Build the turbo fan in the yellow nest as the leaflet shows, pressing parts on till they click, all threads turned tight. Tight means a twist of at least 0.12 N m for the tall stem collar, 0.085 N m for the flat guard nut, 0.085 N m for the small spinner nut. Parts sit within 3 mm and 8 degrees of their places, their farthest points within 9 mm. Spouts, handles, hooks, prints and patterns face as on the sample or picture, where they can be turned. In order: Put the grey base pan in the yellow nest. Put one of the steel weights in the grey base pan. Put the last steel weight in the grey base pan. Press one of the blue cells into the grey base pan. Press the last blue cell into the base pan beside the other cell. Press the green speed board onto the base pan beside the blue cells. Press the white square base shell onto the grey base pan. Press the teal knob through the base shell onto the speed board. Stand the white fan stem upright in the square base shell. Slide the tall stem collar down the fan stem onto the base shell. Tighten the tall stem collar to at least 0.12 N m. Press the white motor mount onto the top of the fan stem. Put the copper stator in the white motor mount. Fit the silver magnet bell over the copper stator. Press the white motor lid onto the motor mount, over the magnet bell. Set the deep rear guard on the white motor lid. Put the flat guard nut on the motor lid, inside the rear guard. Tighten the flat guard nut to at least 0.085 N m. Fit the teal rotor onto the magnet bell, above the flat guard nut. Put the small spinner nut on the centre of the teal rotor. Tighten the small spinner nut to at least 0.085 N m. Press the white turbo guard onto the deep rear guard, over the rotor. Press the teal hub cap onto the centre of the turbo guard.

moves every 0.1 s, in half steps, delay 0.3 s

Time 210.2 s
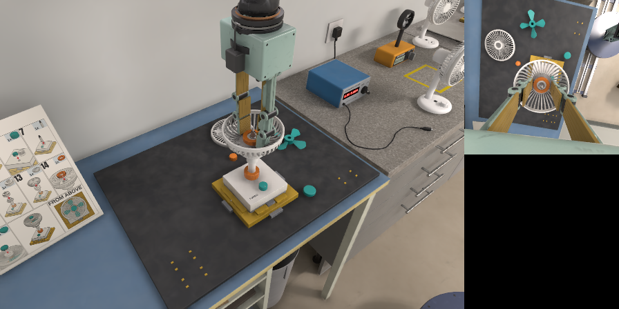C544 R510617392500600500569500428052e608479355

R500500500500416500500
R500500500500416500500
R500500500502416501500
R500500500502414501500
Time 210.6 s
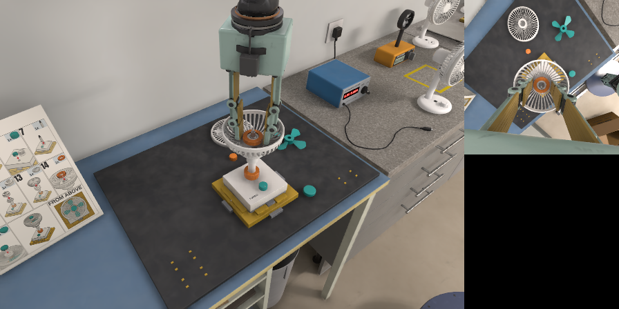C544 R510617392500600500598500481052e608479355

R500500500500414500500
R499500502500416500500
R500500500500416500500
R501498498500434500500
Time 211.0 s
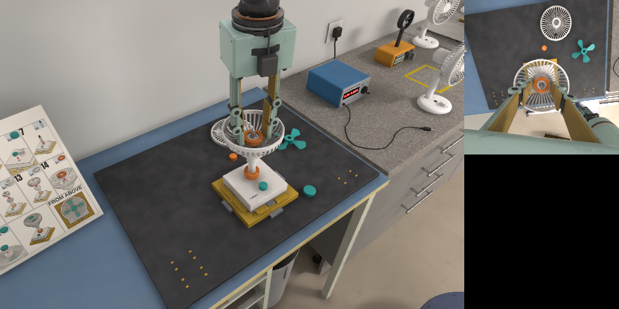C544 R510617392500600500594500534052e609479355

R500500500500466500500
hold
hold
hold
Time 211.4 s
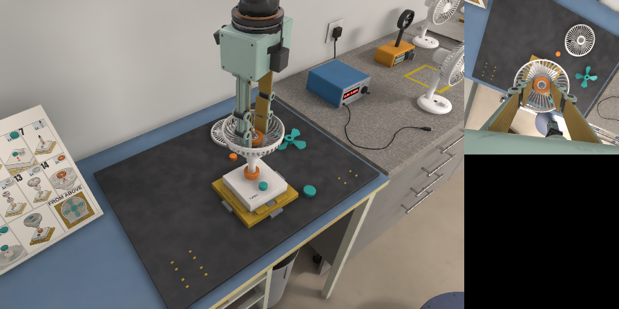C544 R510617392500600500558500581052e609479355

R500500500500502500489
hold
hold
hold
hold
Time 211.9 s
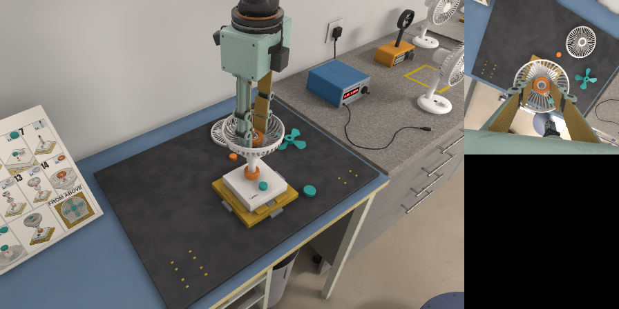C544 R510617392500600500557500582052e608479355

hold
R500500500500534500500
R500500500500568500500
R500500500500584500500
R500500500500582500500
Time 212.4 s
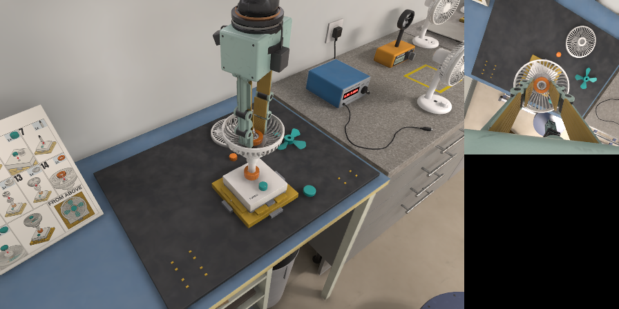C544 R510617392500600500559500581044e608479355

R500500500500584500500
R500500500500584500500
R500500500500584500500
R500500500500584500500
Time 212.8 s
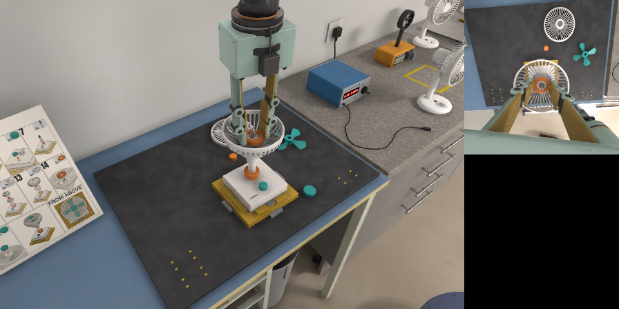C544 R510617392500600500594500534044e608479355

R500500500500584500500
R500500500500584500500
R500500500500584500500
R500500500500584500500
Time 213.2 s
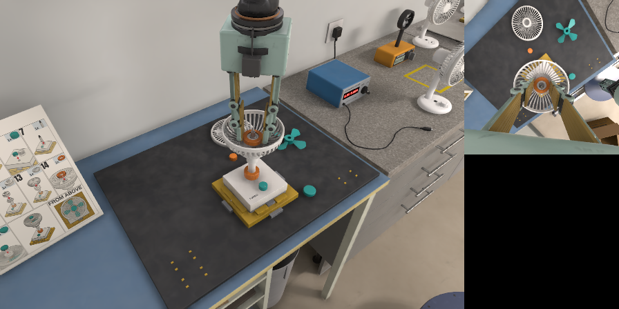C544 R510617392500600500596500473044e608479355

R500500500500584500500
R500500500500584500500
R500500500500584500500
R500500500500584500500
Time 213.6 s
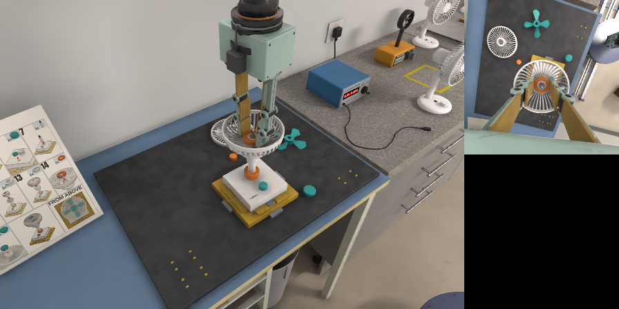C544 R510618392500600500569500428044e608479355

R500500500500584500500
R500500500500584500500
R500500500500584500500
R500500500500584500500
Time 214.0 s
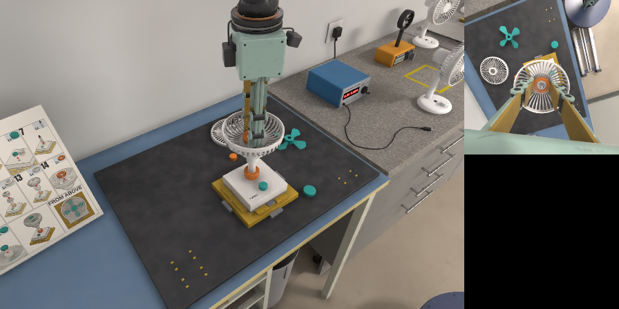C544 R510618392500600500515500401044e608479355

R500500500500584500500
R500500500500584500500
R500500500500584500500
R500500500500584500500
